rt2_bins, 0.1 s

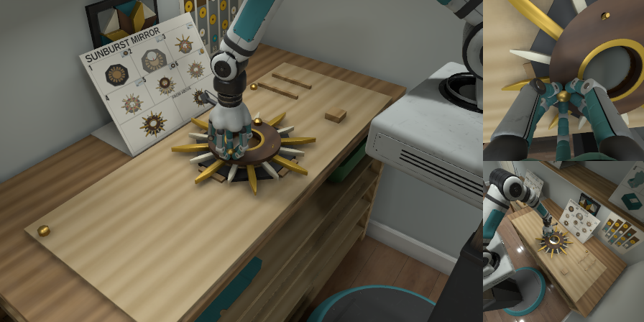R 538 184 65, 0 0 -100, -84 -54 0, 19, tips 0 -17 147, 17 -5 146, 11 15 146, -11 14 147, -17 -6 147. Base. Camera -102 817 743, 54 -57 -62, -72 -69 1

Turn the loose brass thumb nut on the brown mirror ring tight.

0 129 128 128 128 128 130 248 128 124 131 135 126 132 132 133 131 124 134 132 122 126 132 128 128 128
